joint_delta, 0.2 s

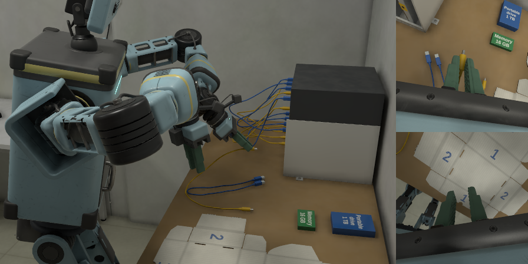R joints 133 58 -106 140 98 -82 50, 323 -222 1114, 19 1 -98, 49 -87 8, 22. L joints 112 28 -114 120 40 -72 102, 498 79 1024, 71 -8 -70, -10 -99 0, 10. Torso joints 499. Base. Camera 279 -1239 1632, 4 92 -39, 100 -5 -2

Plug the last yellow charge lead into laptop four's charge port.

R501501500501500499500500 L520585480496498588417490 B500500500
